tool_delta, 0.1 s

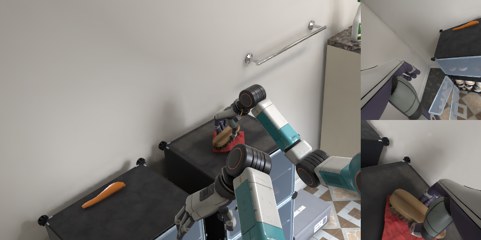R 62 1016 1467, -4 100 3, -80 -5 60, 40, tips 15 15 122, 21 70 124, 4 71 123, -12 71 120, -27 74 108. L -26 809 797, 0 100 0, 100 0 -6, 93, tips 15 10 122, 21 -103 119, 4 -105 123, -13 -106 119, -28 -102 98. Camera 1057, -6 54 84, 99 10 0

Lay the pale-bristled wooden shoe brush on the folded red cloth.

R501500500500500500485t502516497i499489498m500495498r500498500l500499500 L499501500
